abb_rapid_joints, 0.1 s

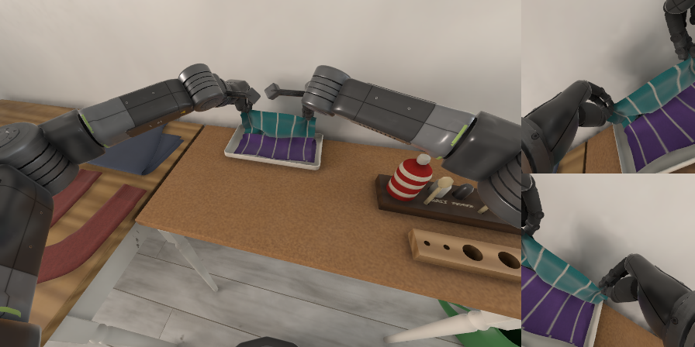R joints 105 12 -89 72 40 -66 71, 728 1 124, 35 2 -94, 94 1 35, 0, tips 13 39 125, 25 47 125, 5 50 126, -10 43 56, -22 42 51. L joints 102 41 -86 85 -132 51 -128, 725 189 120, 35 -5 -94, -93 11 -35, 0, tips 20 -54 120, 23 -66 125, 6 -52 123, -10 -43 56, -22 -42 51. Torso joints 156. Base. Head 12 36. Camera 184 19 452, 66 16 -73, 20 -98 -4
T_ROB_R: MoveAbsJ [104.6,12.1,-89.0,72.3,39.7,-65.6,70.9], vmax, fine, tool0;
T_ROB_R: g_MoveTo 0.0;
T_ROB_R: Set_thumb [13.3,39.3,125.1];
T_ROB_R: Set_index [25.2,46.8,124.6];
T_ROB_R: Set_middle [5.5,50.1,126.3];
T_ROB_R: Set_ring [-9.9,42.7,56.1];
T_ROB_R: Set_little [-21.6,41.8,51.2];
T_ROB_L: MoveAbsJ [102.3,40.7,-86.5,85.4,-131.9,50.8,-127.5], vmax, fine, tool0;
T_ROB_L: g_MoveTo 0.0;
T_ROB_L: Set_thumb [19.7,-54.0,119.8];
T_ROB_L: Set_index [23.5,-65.9,125.1];
T_ROB_L: Set_middle [5.9,-52.2,123.3];
T_ROB_L: Set_ring [-10.0,-43.0,55.9];
T_ROB_L: Set_little [-21.8,-41.6,51.0];
Set_torso [156.3];
Set_base [0.0,0.0,0.0];
Set_head [11.6,35.6];

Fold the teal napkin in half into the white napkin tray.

T_ROB_R: MoveAbsJ [104.1,12.3,-89.4,73.1,40.9,-66.1,71.2], vmax, fine, tool0;
T_ROB_R: Set_thumb [18.3,71.1,110.1];
T_ROB_R: Set_index [18.6,33.8,118.2];
T_ROB_R: Set_middle [4.8,33.7,116.5];
T_ROB_R: Set_ring [-10.0,42.9,55.9];
T_ROB_R: Set_little [-21.2,41.5,51.4];
T_ROB_L: MoveAbsJ [101.7,41.1,-86.9,86.4,-131.1,51.6,-127.4], vmax, fine, tool0;
T_ROB_L: Set_thumb [18.5,-68.6,111.7];
T_ROB_L: Set_index [22.2,-53.8,121.1];
T_ROB_L: Set_middle [5.3,-43.2,118.1];
T_ROB_L: Set_ring [-10.1,-43.2,55.7];
T_ROB_L: Set_little [-21.2,-40.9,51.2];
Set_torso [157.7];
Set_base [0.1,-0.1,0.0];
Set_head [11.5,35.5];
